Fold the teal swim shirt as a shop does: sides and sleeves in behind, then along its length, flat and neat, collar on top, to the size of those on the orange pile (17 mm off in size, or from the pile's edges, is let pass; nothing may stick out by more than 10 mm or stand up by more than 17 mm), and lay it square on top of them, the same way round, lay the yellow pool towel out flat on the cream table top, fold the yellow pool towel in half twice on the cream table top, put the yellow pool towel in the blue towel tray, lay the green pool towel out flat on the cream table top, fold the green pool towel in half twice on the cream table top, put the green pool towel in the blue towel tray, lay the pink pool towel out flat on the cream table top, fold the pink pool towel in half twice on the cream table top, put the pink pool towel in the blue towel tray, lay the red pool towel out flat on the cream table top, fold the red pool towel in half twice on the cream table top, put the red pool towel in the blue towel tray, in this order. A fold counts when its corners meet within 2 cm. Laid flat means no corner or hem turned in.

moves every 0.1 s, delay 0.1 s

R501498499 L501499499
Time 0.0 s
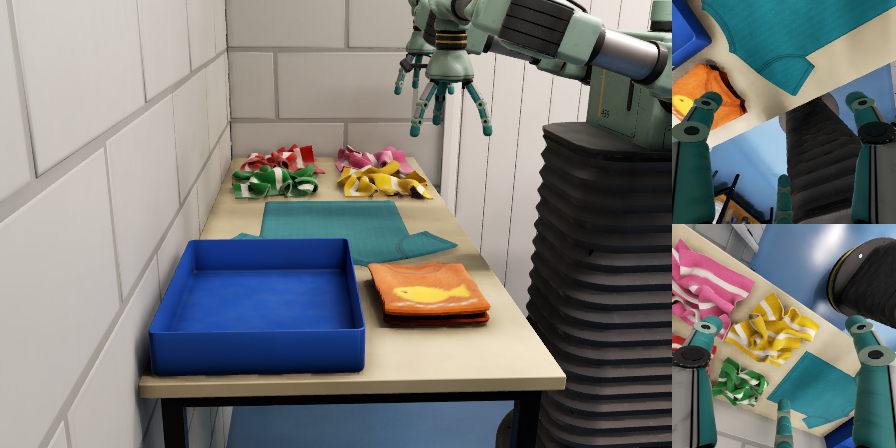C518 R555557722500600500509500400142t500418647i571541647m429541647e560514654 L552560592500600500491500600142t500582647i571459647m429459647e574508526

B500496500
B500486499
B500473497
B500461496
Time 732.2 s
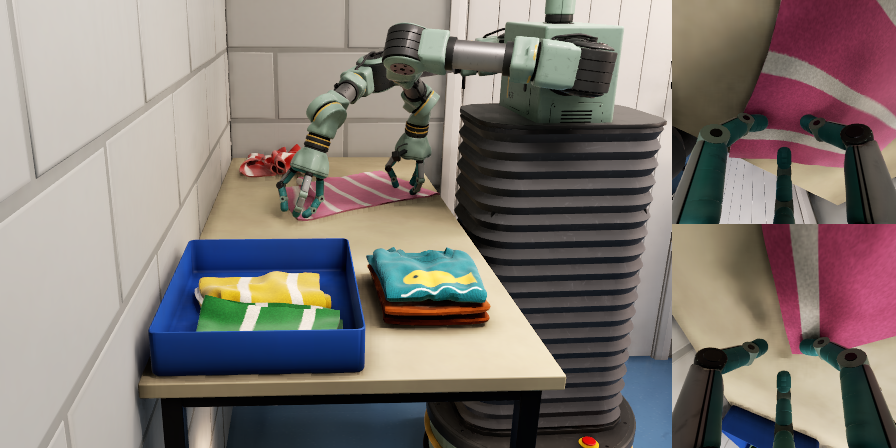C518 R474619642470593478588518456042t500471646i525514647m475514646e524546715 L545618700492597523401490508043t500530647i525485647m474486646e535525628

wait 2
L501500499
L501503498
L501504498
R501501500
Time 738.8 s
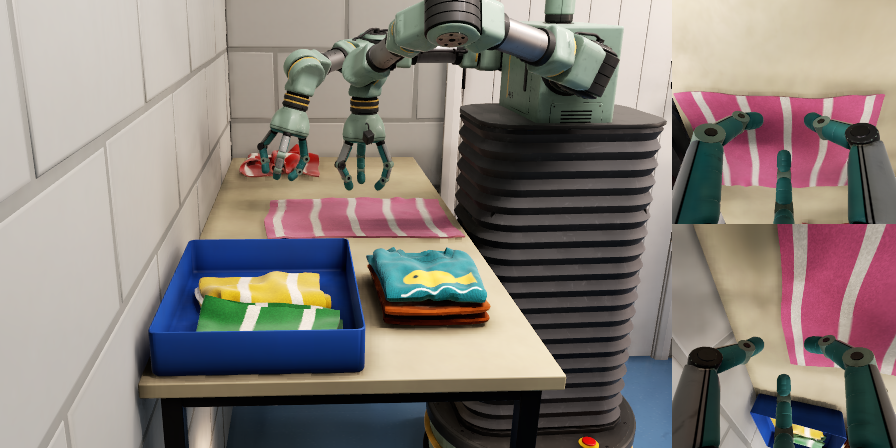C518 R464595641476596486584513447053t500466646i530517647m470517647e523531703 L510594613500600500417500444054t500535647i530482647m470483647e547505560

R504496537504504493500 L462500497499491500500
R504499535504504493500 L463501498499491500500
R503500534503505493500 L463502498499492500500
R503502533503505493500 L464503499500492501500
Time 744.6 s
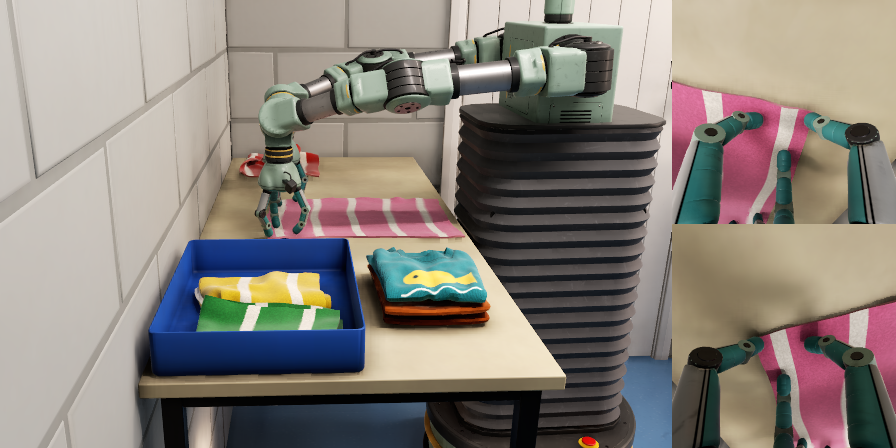C518 R463620674499600500577501436053t500466646i530517647m470517647e524544708 L466620615500600500436500424054t500535647i530482647m470483647e532540597

R502505498 L504506499
R503506499 L504506500
R503507500 Li500501500
R503506500 L503504500i500501500
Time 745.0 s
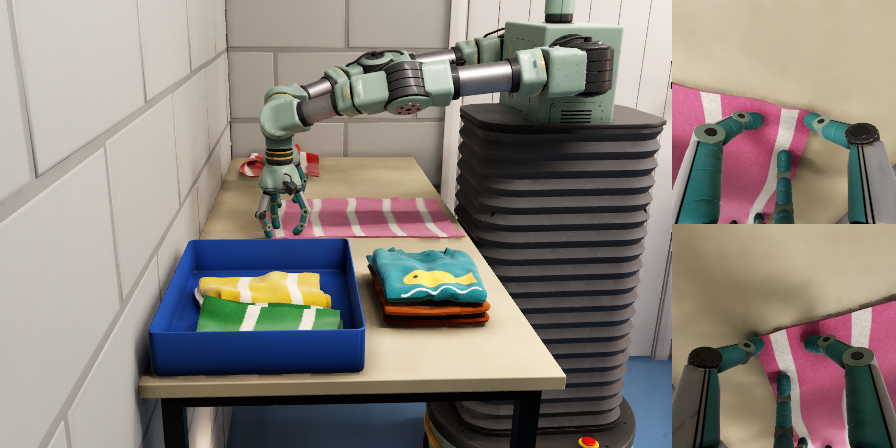C518 R463621673499600500577501436053t500466646i530517646m470517646e524545706 L466621615500600500436500424053t500535647i530482647m470483646e532541597

R502504500 L503503500
Rm500501501
Rt500500501i499501501
Lm500499501
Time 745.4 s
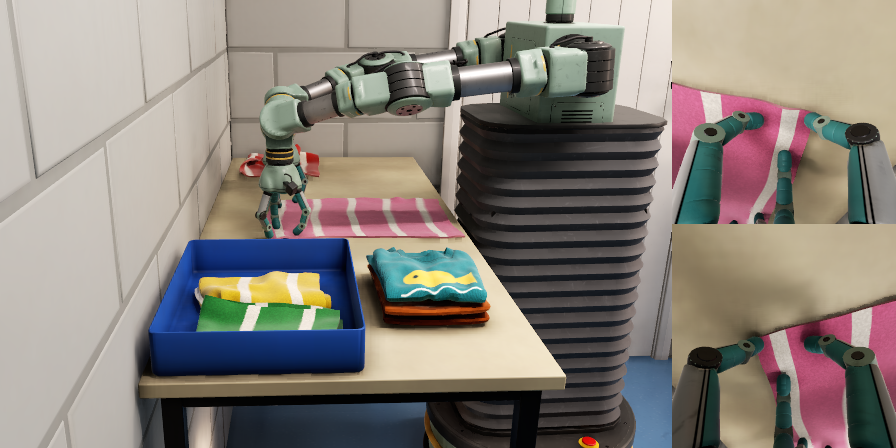C518 R463621673499600500577501436053t500466646i530517646m470517646e524545706 L467621615500600500436500424053t500535647i530483646m470484646e532542598

hold
R503504500m499501501 Lm500498501
hold
Rt500499500i498501501 Lt500499500
hold
Rt500506500i495498500m505498500 Lt500495500i496502500m505502500
R504503499 L504502500t500495500
R505503498i495498500m505497500 L504502501t500495500
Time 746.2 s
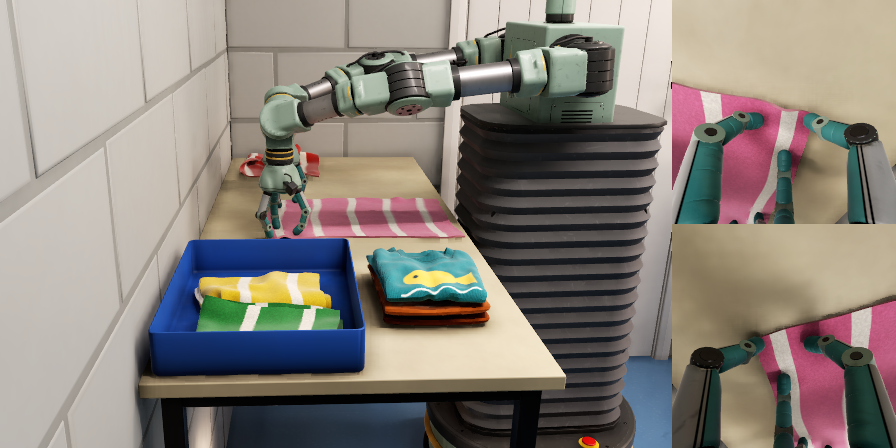C518 R463621673499600500577501436050t500468647i530516647m472516647e524545706 L467621615500600500436500423050t500532647i529483646m471484647e532542598

R505503498t500506500i495498500m505497500 L505503502t500495500i496502500m504502500
R505503498t500506500i495498500m505498500 L505503502t500495500i496502500m504502500
R505503498t500506500m505498500 L505502503t500495500m504502500
R505503498t500506500i496498500m505498500 L505502502t500495500i496502500m505502500
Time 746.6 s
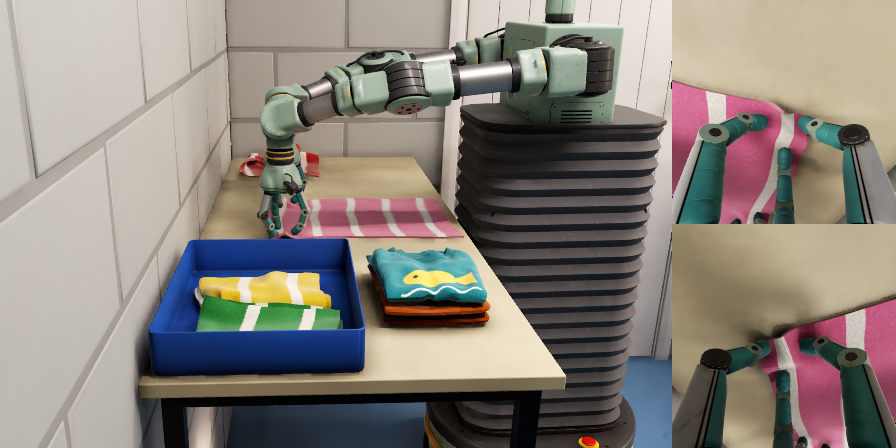C518 R463621672499600500577501436038t500475647i525513646m475513647e524545706 L467621616500600500436500424041t500526647i526486646m474486646e532541597

R505503498t500506500i496498501m506498500 L505502503t500495500
R505502498t500506500i496499501m506498500 L506503503t500495500i496501500m505502500
R505503499t500506499i495499500 Lt500495500i496501500m505502500
R505503499t500506500i494498500m506498500 L506502502t500495500
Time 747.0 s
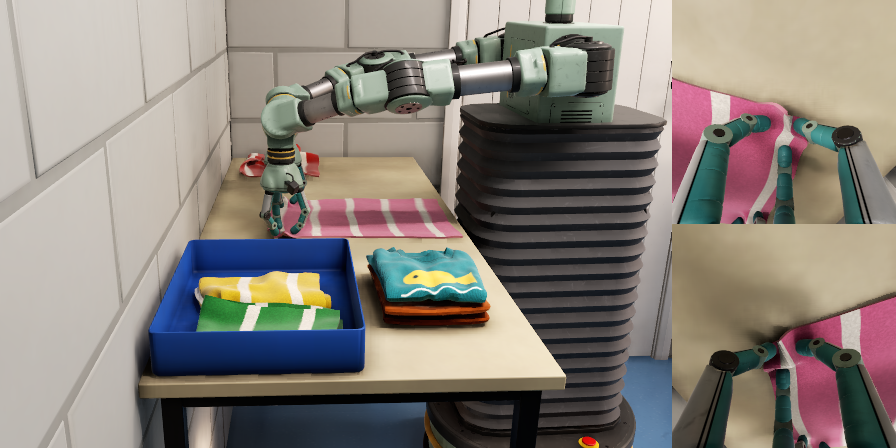C518 R464621671499600500577501436028t500482647i521511647m479511647e524545707 L467621617500600500436500424032t500521647i523488646m477488646e532540597

R505503499t500505500m506498500 L505502502t500495500i496501501m505501500
Rt500505500i495498500m506498499 L505502502t500495500m505501500
R505503500t500505500i495498500m507498499 Lt500495500i496501501m505502500
R504503501t500505500i495498500m507498499 L504503501t500494500i495502500m506502500
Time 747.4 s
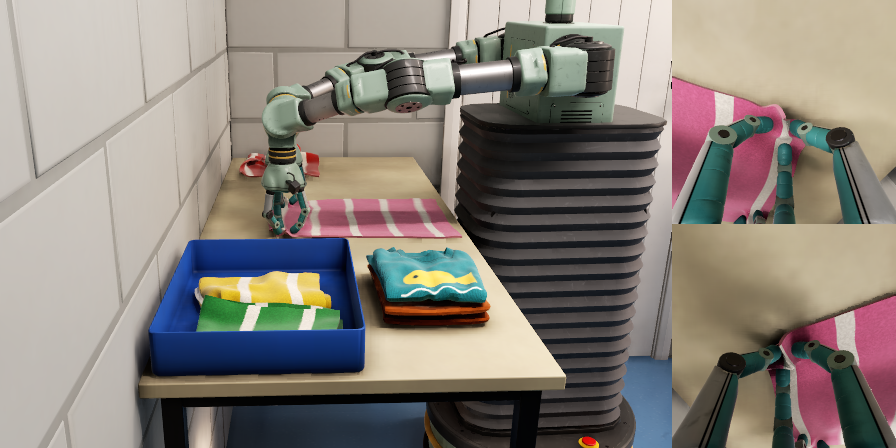C518 R465621671499600499577501436017t500488647i516508647m482509647e524544707 L468621617500600500436500423025t500515647i520489647m479489647e532540596

Rt500505500i495498500 Lt500494500i495502500
Rt500506500i495498500m502500499 L504503500t500494499i494502499m502500499
Rt500506499i494498499 Lt500494500i494502500
Rt500507499i498500499 Lt500494500i494503500
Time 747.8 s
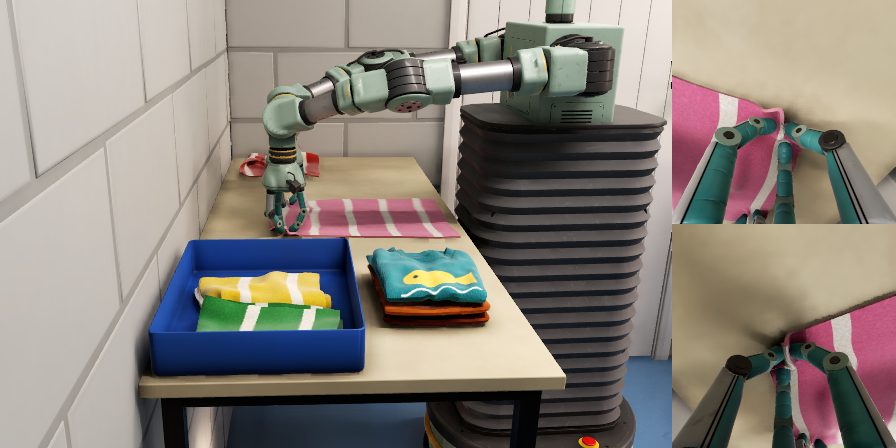C518 R465621670499600499577501436012t500493648i514507648m484508648e524544707 L468621618500600500436500424017t500509647i516491647m480490647e532540596

Rt500508495i490494494m511494495 L503502499t500495500
Rt500521486i474485482m527485483 Lt500497499i497502499
Rt500530476i463477467m538478468 Lt500485491i481511489m518510491
Rt500532474i461476462m539478464 Lt500474481i467519474m532518478
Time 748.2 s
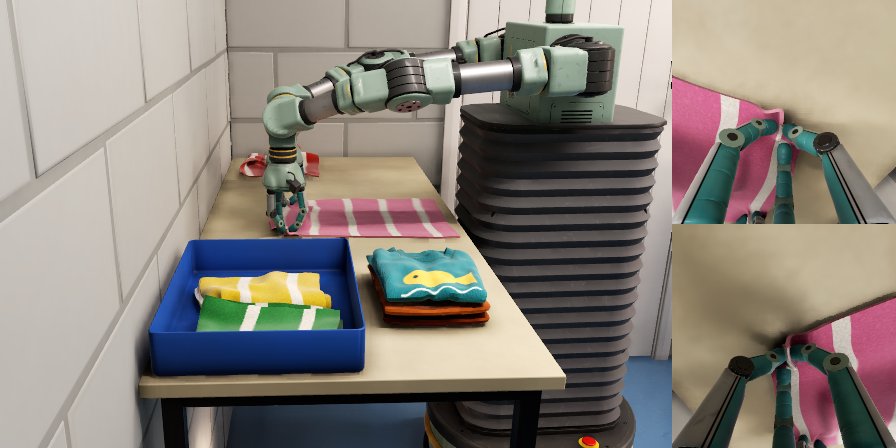C518 R465621671499600500577501436007t500495647i512508646m487507646e524544707 L468621617500600500436500424015t500506648i514491648m480489647e532540596

Lt500466473i460524461m540522466
Ri462477463 Lt500468474m536521468
Li462524464m534520470
Lt500470476
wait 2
R504499503 L504498499
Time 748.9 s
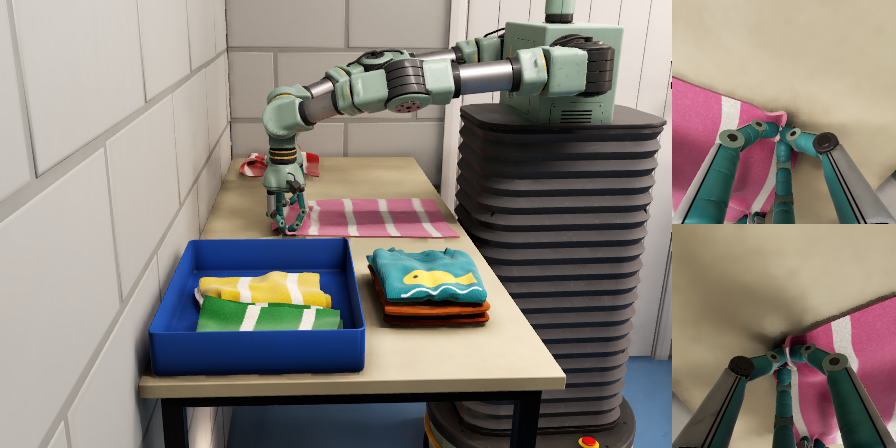C518 R465621670499600499577500436005t500496646i511508646m488507646e524544707 L468621618500600500435500424006t500503645i512491646m487492644e532540596

R506496503 L506494499
R508492503 L508490498
R509488503 L509487498
R510484502 L511484498
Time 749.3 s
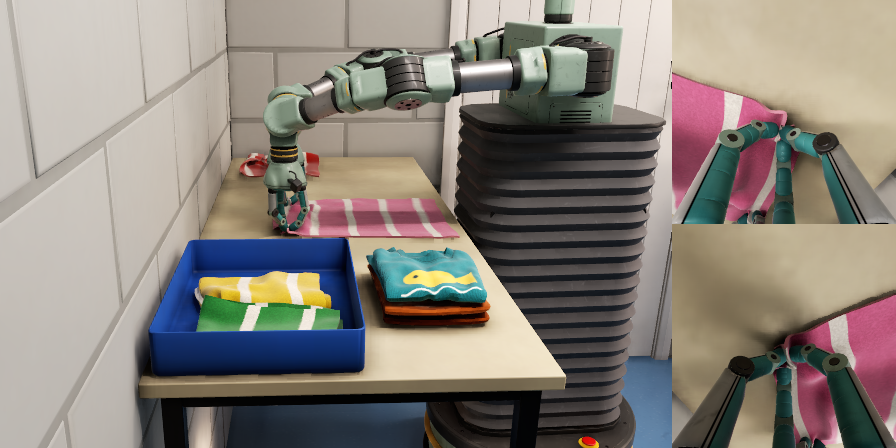C518 R466620670499600499577500436005t500496646i511508646m488507646e524544709 L469620618500600500435500424006t500503645i511491646m487492644e532538594

R511483503 L512482498
R512482503 L513481498
R513481503 L513481498
R514480503 L514480498
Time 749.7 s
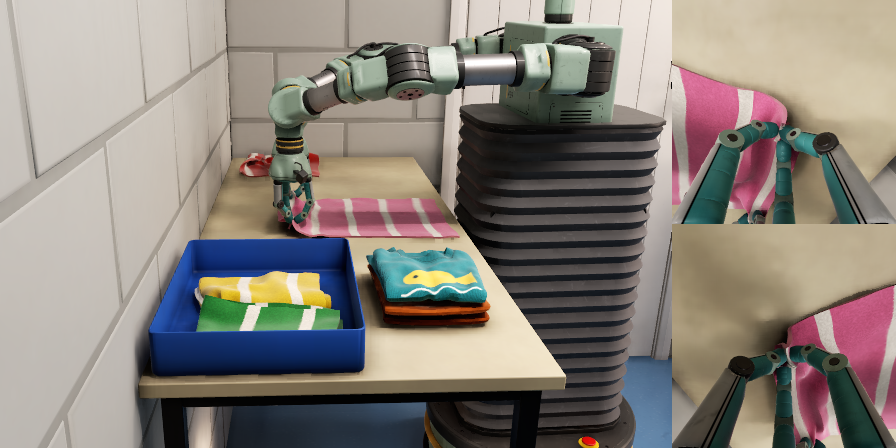C518 R469615670499600500577500436005t500496646i511508646m488507646e523540714 L472615618500600500435500424006t500503645i511491646m487492644e533532589

R516480503 L515480498
R517479503501501499500 L517479498
R518479502 L518478498
R518478503 L519478498
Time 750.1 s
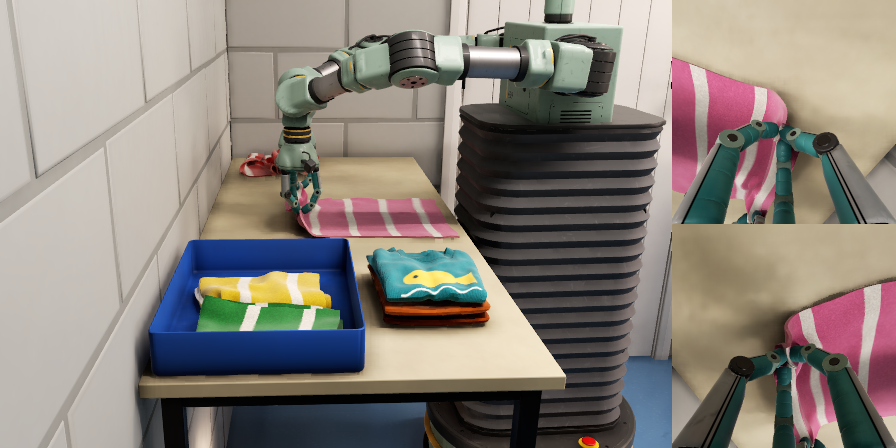C518 R474610671499600500577500436005t500496646i511508646m488507646e523535719 L477609618500600500435500424006t500503645i511491646m487492644e534526584

R519478503 L520478499
R521478503 L521478499
R522478503 L522478499
R523479503 L523478499
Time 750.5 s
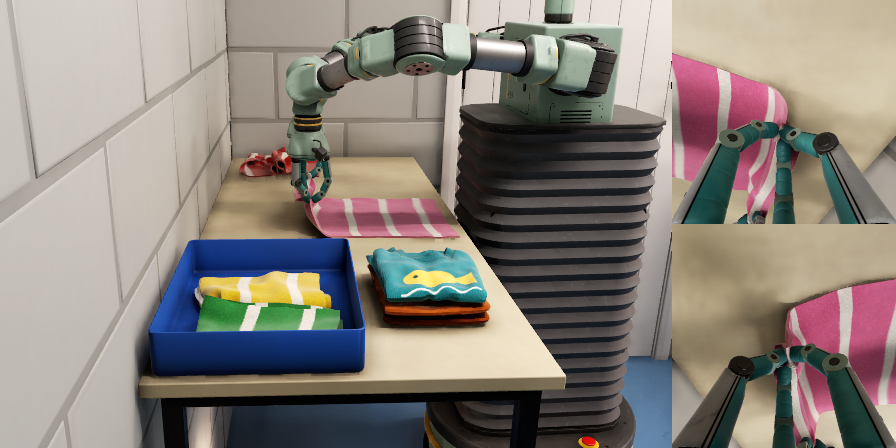C518 R479603671500600500577500436005t500496646i511508646m488507646e524530724 L482603618500600500435500424006t500503645i511491646m487492644e536519579

R524479503 L524479499
R525480502 L525480499
R525480502 L526480498
R526481502 L527481499
